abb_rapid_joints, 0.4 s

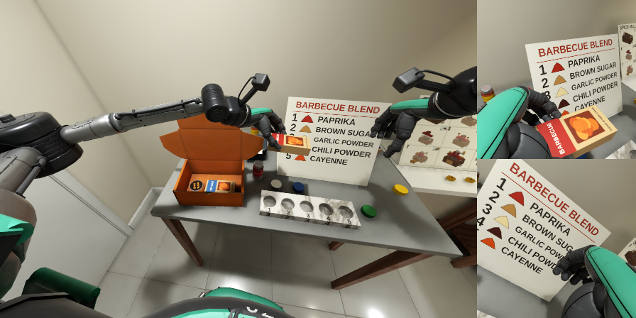R joints 81 67 -64 114 -114 81 -134, 504 -254 283, 0 0 -100, 100 -1 0, 65, tips 15 6 124, 21 87 126, 4 86 125, -12 87 122, -27 89 109. L joints 81 50 -79 114 66 -43 77, 494 0 255, -6 -66 -75, -99 12 -2, 49, tips 15 -15 124, 21 -80 125, 4 -78 125, -13 -76 122, -28 -75 109. Torso joints 336. Base. Head 14 41. Camera 101 22 537, 70 18 -69, 24 -97 -1
T_ROB_R: MoveAbsJ [81.3,66.6,-63.7,114.1,-114.1,80.7,-134.3], vmax, fine, tool0;
T_ROB_R: g_MoveTo 65.0;
T_ROB_R: Set_thumb [14.8,6.5,124.5];
T_ROB_R: Set_index [21.3,86.6,125.5];
T_ROB_R: Set_middle [3.9,86.4,125.3];
T_ROB_R: Set_ring [-12.3,87.1,121.7];
T_ROB_R: Set_little [-27.5,89.4,109.0];
T_ROB_L: MoveAbsJ [81.0,50.4,-78.6,114.1,66.3,-43.5,76.7], vmax, fine, tool0;
T_ROB_L: g_MoveTo 49.3;
T_ROB_L: Set_thumb [15.1,-14.9,124.4];
T_ROB_L: Set_index [21.1,-79.8,125.5];
T_ROB_L: Set_middle [4.5,-78.5,125.4];
T_ROB_L: Set_ring [-12.8,-76.2,121.6];
T_ROB_L: Set_little [-27.9,-75.4,109.4];
Set_torso [335.7];
Set_base [0.0,0.0,0.0];
Set_head [14.1,41.4];

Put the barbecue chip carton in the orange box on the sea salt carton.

T_ROB_R: MoveAbsJ [81.2,66.8,-63.7,114.0,-114.0,80.4,-134.5], vmax, fine, tool0;
T_ROB_R: g_MoveTo 65.2;
T_ROB_R: Set_thumb [14.7,6.6,124.5];
T_ROB_R: Set_index [21.3,86.4,125.5];
T_ROB_R: Set_middle [3.9,85.7,125.3];
T_ROB_R: Set_ring [-12.3,86.8,121.7];
T_ROB_R: Set_little [-27.5,89.3,109.0];
T_ROB_L: MoveAbsJ [81.0,50.1,-78.6,114.0,66.1,-43.6,76.9], vmax, fine, tool0;
T_ROB_L: g_MoveTo 34.4;
T_ROB_L: Set_thumb [16.3,-33.1,121.4];
T_ROB_L: Set_index [20.3,-67.1,124.2];
T_ROB_L: Set_middle [4.3,-73.3,124.4];
T_ROB_L: Set_ring [-12.8,-75.1,121.6];
T_ROB_L: Set_little [-28.0,-75.8,109.4];
Set_base [-52.3,57.3,6.9];
Set_head [14.0,41.3];
